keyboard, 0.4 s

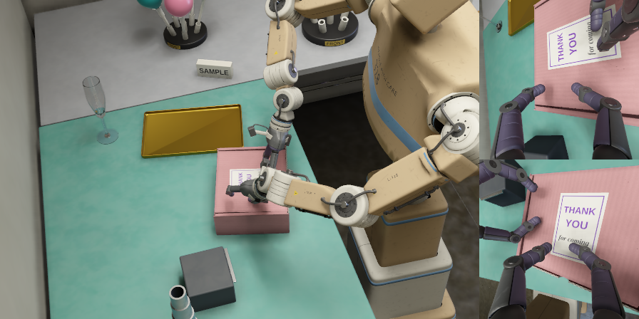R -35 1504 1320, -32 86 -41, -15 38 91, 27, tips 0 -20 146, 0 24 149. L -101 1509 1246, -41 78 48, 89 47 -1, 43, tips 0 28 146, 0 -31 146. Base. Camera 1628, -5 73 68, 100 7 0

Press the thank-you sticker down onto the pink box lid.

R> a34 f9 x4 index 0 -4 -2 L> z12 thumb 0 3 0
